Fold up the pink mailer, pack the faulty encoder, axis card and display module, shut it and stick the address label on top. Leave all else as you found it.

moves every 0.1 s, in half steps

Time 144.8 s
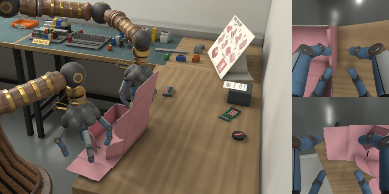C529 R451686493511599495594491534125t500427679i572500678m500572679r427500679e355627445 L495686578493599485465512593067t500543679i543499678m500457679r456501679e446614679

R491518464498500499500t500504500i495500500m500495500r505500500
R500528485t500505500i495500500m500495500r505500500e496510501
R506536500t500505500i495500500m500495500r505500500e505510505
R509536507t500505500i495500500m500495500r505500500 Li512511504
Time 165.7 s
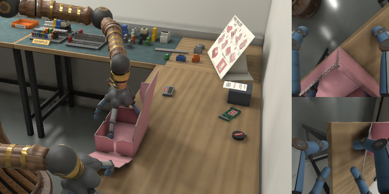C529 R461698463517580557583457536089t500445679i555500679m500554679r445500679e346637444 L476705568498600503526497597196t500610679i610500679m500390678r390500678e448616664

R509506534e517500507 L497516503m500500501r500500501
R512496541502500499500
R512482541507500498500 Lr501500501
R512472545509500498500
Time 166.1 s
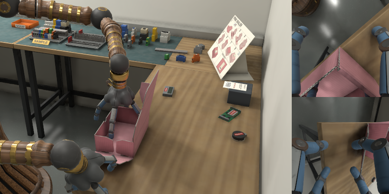C529 R463697470518579559583455535089t500445679i553498678m499554679r445500679e347637444 L476705568499600501526499597196t500610679i610500679m500391679r390501679e448617666

R511466549m501501500
R512460547494502500500i502502501 L499512504r502497501
R508452538485502502500i501501500e513462491
R508454538480500505500e521450493 Lr502498501
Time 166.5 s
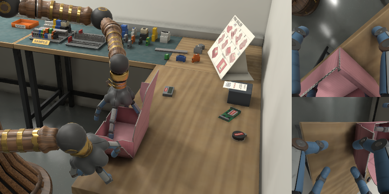C529 R465689479517580557583457536089t500445679i555500679m500554679r445500679e348634444 L476705568500600501526499597196t500610679i610500679m500388678r390500679e448617666

R510458540478500506500e529452500
R512466547478500506500i500499500e536450504 Lm500502501
R513474551478500506500 L499512504507500504500m500503501
R514484556478500506500
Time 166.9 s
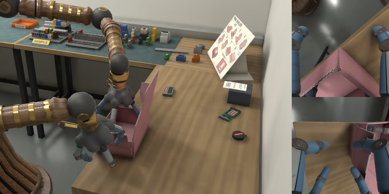C529 R468682488514590542585467542090t500445679i555500679m500554679r445500679e355623444 L476705568500600501526499597196t500610679i610500679m501389678r390500679e448617666

R514490556480500505500 Lm499503501r502498501
R514496556482498505500i500501500
R513502551484500506500e549472526 Lm499504502r503498501
R509502534
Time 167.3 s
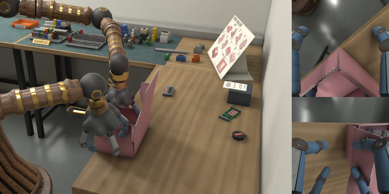C529 R471681499510595529586477546090t500445679i555500679m500554679r445500679e364616448 L477705568500600501526499597196t500610679i610500679m501389678r390500679e448617666

R503500513496500499500 Lm498505502
R498500501
R498500499500500500500
Lm498506502
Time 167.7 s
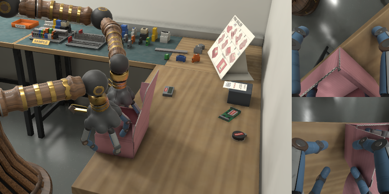C529 R471681500510596527586478546090t500445679i554500679m500554679r445500679e365616448 L477705568500600501526499597196t500610679i610500679m501389678r390500679e448617666

Rt500499499i502500500m500502500r499500500
R500502515501500498500t500497499i504500500m500503500r498500500 Lm497506502
R502510530501502496500t500499500i503501500m500502500r499500500
R506514539502504494500t500497500i506501500m500504500r496500500
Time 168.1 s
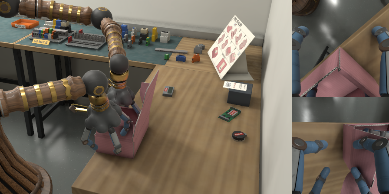C529 R471682503511595528586477546094t500443678i556500679m500557679r444500679e365617449 L476705568500600501526499597196t500610679i610500679m501389678r390500679e448617666

R509516542504502495500m500502500r497500500 Lm497507503
R510520546503502497500t500497500i509502501m500503500r497500500
R513524549t500500501i509504502m501501500r500499500e523516521 Lr504497502
R511526543496500501500t500501500i510504502r501500500e529504523
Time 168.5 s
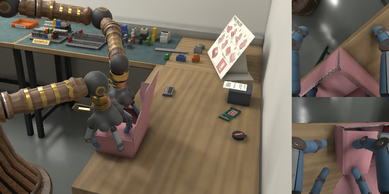C529 R474686512514594530586474544098t500441679i557499678m500559678r441500679e367621451 L476705568499600501526499597196t500610679i610500679m500389679r389501678e448617666

R507522533489500503500i504502502e533492524
R506516522484500504500t500502499i498500500m500498500r502500500
R505514518482500505500t500508498i487499498m500490498r511500498 Lm497508503r504497502
R504516514479500509500t500514497i478499495m500481496r519500495
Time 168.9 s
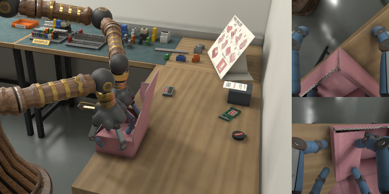C529 R475690517510597520586481547092t500444678i559501679m500556678r444500679e375618456 L476705568500600501526499597196t500610679i610500679m500389679r390500679e448617666

R506518510476500510500t500518496i473499493m500475493r525500493
R506518508475500510500t500517496i474499493m500477493r523500493
R507518506473500509500t500516495i476499492m500479493r521500493 Lm497509503r505497502
R506522508473498507500t500510497i489499497m499490497r515501495e547480548 Lr505497501
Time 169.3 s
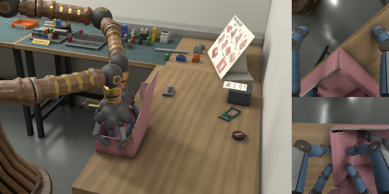C529 R476694518503600502587497549049t500462675i532501672m501531671r465498673e384613465 L476705568500600501526499597196t500610679i610500679m500389679r390500679e448617666

R506524510473498507500t500509498i496499501m498496501r512503497e548484553
R504524509475500508500t500504500i505499504m498504504r505504500e542492551 Lr505496501
R504526509478500506500t500502501i507498505m498506505r501505502e540498551
R504522507484500504500i501500501r501506501
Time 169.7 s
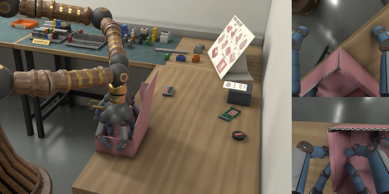C529 R477699517497599483587510548044t500466675i531500674m501530673r470496673e392610474 L476705567499600501526500597196t500610679i610500679m500390679r390501678e448617666

R505514504491500504500m498501501 Lr505496502
R504508501t500508497i489500495m498492496r510506496 Lr505496502
R504506501498500501500t500509496i489499495m499489495r511506495
R504506499t500511495i487499494m499487494r514506493 Lr506496502
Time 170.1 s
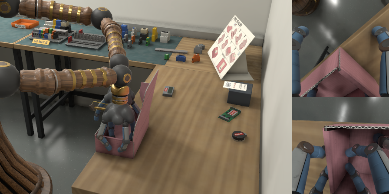C529 R478700517495598479587515547045t500466675i529501673m500530674r470497674e394610477 L476705568500600501526499597196t500610679i610500679m500389679r390500678e448617666

R505506497498498501500t500511495i488498494m498487494r514507493 Lm497509503
R504508495497500503500
R504510495i489496494r512509494 Lm498510503
R504510495i490495495m496490496r511510495 Lr506497503
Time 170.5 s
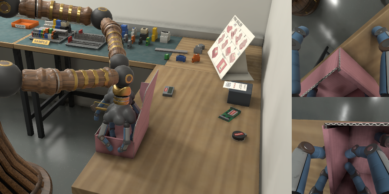C529 R478701516494597478587516547039t500468674i527501672m502527672r473495672e395610479 L476705568499600501526499597196t500610679i610500679m500389678r390499678e448617666

R502510494500498500500i491495496
R502510494502498499500m496493497r508511496
R502510494504500499500r507511497 Lm498511503r507497502
R502508494504500499500
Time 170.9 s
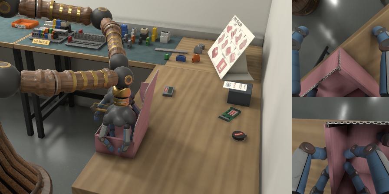C529 R479701515495598479587515547032t500472673i525499671m501524671r476497671e394611478 L476705568500600501525499597196t500610679i610500679m500389678r390500679e448617666

R502508494504498499500
R502508494504498499500t500504498i493497497m497496499 Lm498511504
R500508494504500499500i494500497m499494497r507502496
R500508494t500503499r507502497 Lr507498503
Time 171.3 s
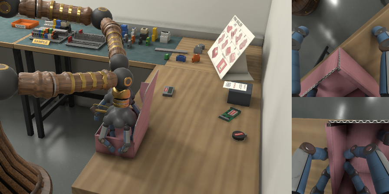C529 R479702515496598483587512548030t500473672i524500670m501523670r477498670e393612476 L477705568500600501526499597196t500610679i610500679m500390678r390499679e448617666

hold
Rt500502499m498495498r505503498 Lm498511504
R497504497
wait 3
R499502498 Lm499511504
R497500497
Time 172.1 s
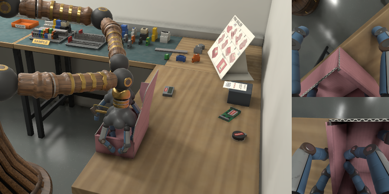C529 R479702514496598483587512548028t500474672i524501670m503522670r479496670e393612475 L477705568500600501526499597196t500610679i610500679m500390679r390500679e448617666

R497498497502500501500
R497496497504500499500 Lr506498502
R497494497
R497494497502500499500
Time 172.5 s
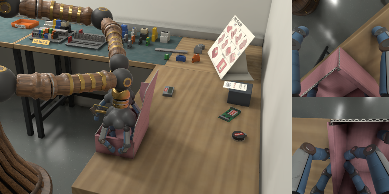C529 R479701514496599485587511548028t500475672i523502670m503522670r479497670e392612474 L477705568500600501526500597196t500610679i610500679m500390679r391500679e448617666

R499494498504500499500i495498498
R499494496509500498500 Lr506499502
R497496495511500497500
R497498495514500496500
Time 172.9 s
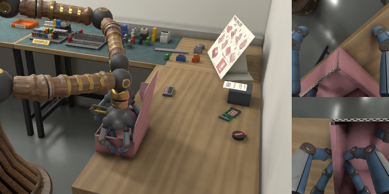C529 R479701514498600491587507549027t500475672i522502670m503521670r479497670e390613472 L477705568500600501526500597196t500610679i610500679m500390679r391500679e448617666

R497498495516500496500e486510484
Lm498510504
R499498498504500499500
Rt500506499i489498496m497489496r510502496 Lr505499502
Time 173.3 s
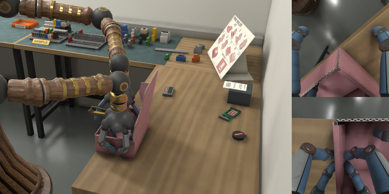C529 R479701514499600498587502549026t500475671i522502670m503521670r480498670e387614469 L477705568499600500526500597196t500610679i610500679m500391679r390500679e448617666

Rt500507498
Rt500507499m497489496r511502496 L497510503
Rt500506498i489498495m497489495 L497490503m499510503
L497462503
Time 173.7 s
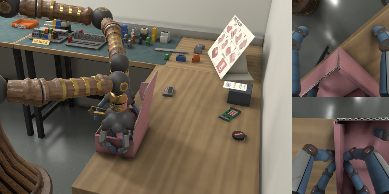C529 R479701514499600498587501549020t500479672i519502670m503519671r482497670e387614468 L476705568499600501526499597196t500610679i610500679m499394681r392500680e448617666

Ri491498495 L496428501m500506501r503499501
Ri492498496 L492402498m501495498r497500499e507444490
R502498501r508503496 L492406498502496501500m501491497r496501498
R513498499 L493422496500492500500m501491497
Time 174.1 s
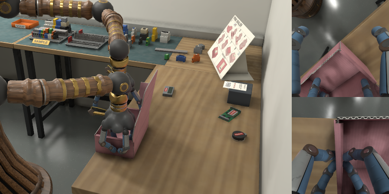C529 R479701513499600498587501549018t500479672i517502670m503517670r483497670e387614468 L476687567498600504525497597195t500610679i610500679m499396681r393499680e449606665

R528498497500502500500 L495454495498486499500
R537498496498504499500i494498497 L498480493497480497500
R541500495499504498500t500508497i491498496m497489495r511503495 L498494493495474496500r499500500
R538500496501504498500t500509497r511502495 L502496494493472494500e499504502
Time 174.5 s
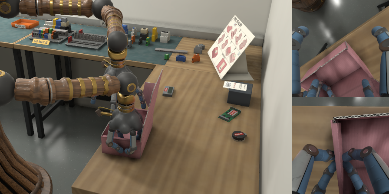C529 R487701512499600498588501547016t500480672i516502670m503516670r484498670e391615474 L475681566500600501510499599196t500610679i610500679m500391679r391500679e449604666

R524498496 L507496496493470494500
R508498500 L509494496493468494500
Ri491499495m496490494 L507496498495478496500
R498498501
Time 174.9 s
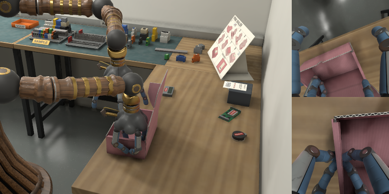C529 R491701512499600498589501546013t500482672i515502670m503515671r486498670e393615477 L478680565504600497489503599196t500610679i610500679m500391679r390500679e449605668

L498500499
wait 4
R496500499m495490494
L496498499
hold
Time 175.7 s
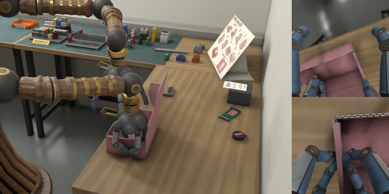C529 R491701512500600498589501546013t500482672i515502670m503515671r486498670e393615477 L477680564504600497489504599196t500610679i610500679m500391679r390500679e449605668

Ri491499495
hold
L491510493500496500500e501502488
L473538476500490500500e501520473
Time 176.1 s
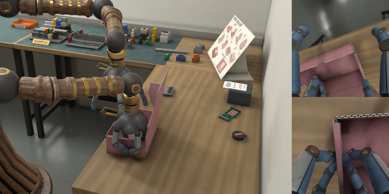C529 R491701512500600498589501546013t500482672i515502670m503515671r486498670e393615477 L476682563504600497487504599196t500610679i610500679m500391679r390500679e449605667

L465566468501490498500e500538469
L477588479501494498500e497554472
L491592489e495556480
Rt500506496 L493576479498500499500e495544472
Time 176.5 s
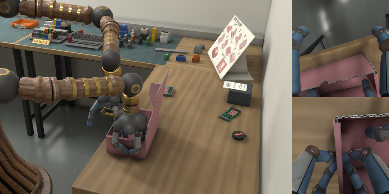C529 R490701512500600498589501546013t500482672i515502670m503515671r486498670e393615477 L472701558504600498483503598196t500610679i610500679m500391679r390500679e449614662

Rr509502495 L490552468e497534460
L488524461e498520456
L487506459e499506460
L488498461
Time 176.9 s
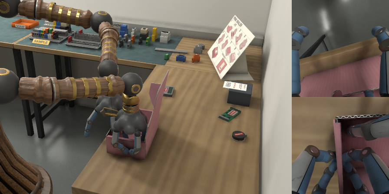C529 R490701512500600498589501546013t500483672i515502670m503515671r486498670e393615477 L470706549505600497483504598196t500610679i610500679m500391679r390500679e448618654

L490500470
L493510481
Ri492499495 L496514493
L496512499m501497499
